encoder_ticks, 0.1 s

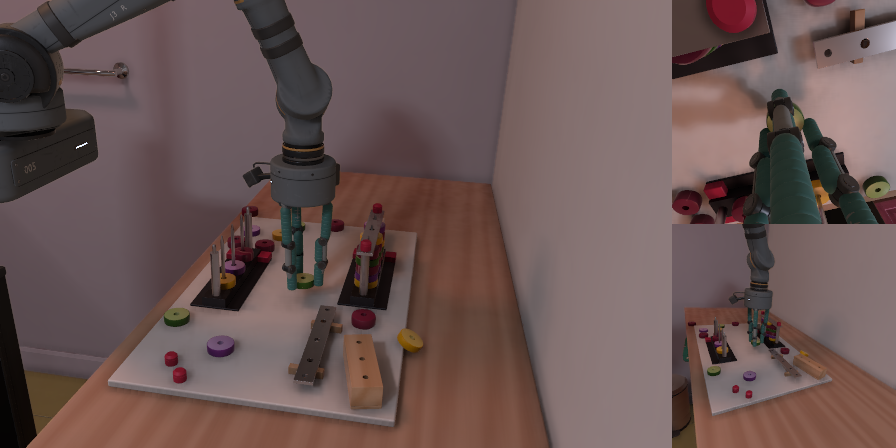R joints 29 -56 50 105 -7 28 -10, 533 99 54, 1 1 -100, 50 -87 0, 36. Torso joints 891. Base. Camera 722 -754 504, -15 91 -38, 98 17 3
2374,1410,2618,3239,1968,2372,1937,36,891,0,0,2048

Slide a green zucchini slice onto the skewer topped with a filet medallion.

2360,1364,2534,3305,1960,2396,1992,32,891,0,0,2048
